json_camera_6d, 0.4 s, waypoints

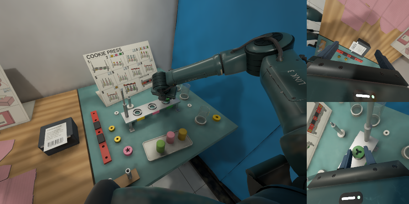R 70 -29 665, 21 22 95, 94 21 -25, 35. L -452 39 281, 0 75 66, -74 -44 51, 110. Base. Head -19 41. Camera 510, 0 -75 -66
{"right": {"position": [0.070, -0.029, 0.665], "rotation": [0.254, -0.953, 0.165, 0.945, 0.208, -0.253], "gripper": 0.035}, "left": {"position": [-0.452, 0.039, 0.281], "rotation": [-0.670, 0.491, -0.556, -0.742, -0.441, 0.505], "gripper": 0.110}, "base": [0.000, 0.000, 0.000], "head": [-0.332, 0.721]}

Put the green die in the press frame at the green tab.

{"right": {"position": [0.067, -0.028, 0.666], "rotation": [0.254, -0.953, 0.164, 0.945, 0.208, -0.253], "gripper": 0.029}, "left": {"position": [-0.452, 0.039, 0.281], "rotation": [-0.671, 0.491, -0.556, -0.742, -0.441, 0.505], "gripper": 0.110}, "base": [0.000, 0.000, 0.000], "head": [-0.334, 0.721]}
